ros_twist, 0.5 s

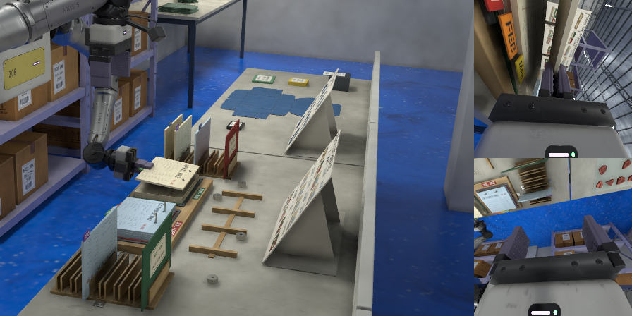R 420 -280 540, 0 0 -100, 0 -100 0, 94. L 277 405 87, 99 0 -10, 10 0 99, 6. Base. Camera 920 -1575 862, -17 93 -33, 98 20 6

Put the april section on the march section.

right_twist: {linear: {x: 0.000, y: 0.000, z: 0.000}, angular: {x: 0.00, y: 0.00, z: 0.00}}
right_gripper: {position: 0.094}
left_twist: {linear: {x: -0.001, y: 0.000, z: -0.024}, angular: {x: 0.00, y: 0.00, z: 0.00}}
left_gripper: {position: 0.000}
cmd_vel: {linear: {x: 0.000, y: 0.000}, angular: {z: 0.000}}
